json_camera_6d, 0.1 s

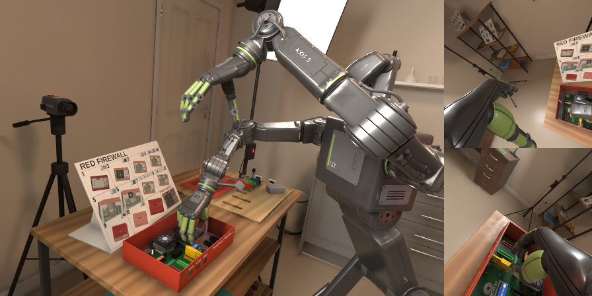R -86 267 820, -13 97 20, -52 10 -85, 16, tips 15 31 124, 24 62 125, 7 63 125, -10 40 65, -21 39 59. L -24 -70 618, -11 96 25, 97 4 25, 96, tips 15 12 123, 21 -106 124, 4 -106 125, -13 -107 122, -28 -104 102. Base. Camera 568, 11 -96 -25
{"right": {"position": [-0.086, 0.267, 0.820], "rotation": [0.841, 0.215, -0.496, -0.524, 0.100, -0.846], "gripper": 0.016, "thumb": [0.015, 0.031, 0.124], "index": [0.024, 0.062, 0.125], "middle": [0.007, 0.063, 0.125], "ring": [-0.010, 0.040, 0.065], "little": [-0.021, 0.039, 0.059]}, "left": {"position": [-0.024, -0.070, 0.618], "rotation": [-0.233, -0.269, 0.935, 0.967, 0.040, 0.253], "gripper": 0.096, "thumb": [0.015, 0.012, 0.123], "index": [0.021, -0.106, 0.124], "middle": [0.004, -0.106, 0.125], "ring": [-0.013, -0.107, 0.122], "little": [-0.028, -0.104, 0.102]}, "base": [0.000, 0.000, 0.000]}

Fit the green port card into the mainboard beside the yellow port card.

{"right": {"position": [-0.081, 0.252, 0.825], "rotation": [0.846, 0.213, -0.489, -0.517, 0.103, -0.850], "gripper": 0.020, "thumb": [0.015, 0.029, 0.125], "index": [0.024, 0.064, 0.125], "middle": [0.007, 0.065, 0.125], "ring": [-0.010, 0.040, 0.066], "little": [-0.021, 0.039, 0.059]}, "left": {"position": [-0.024, -0.070, 0.618], "rotation": [-0.233, -0.268, 0.935, 0.967, 0.041, 0.253], "gripper": 0.096, "thumb": [0.015, 0.012, 0.123], "index": [0.021, -0.106, 0.124], "middle": [0.004, -0.106, 0.125], "ring": [-0.013, -0.107, 0.122], "little": [-0.028, -0.104, 0.102]}, "base": [0.000, 0.000, 0.000]}
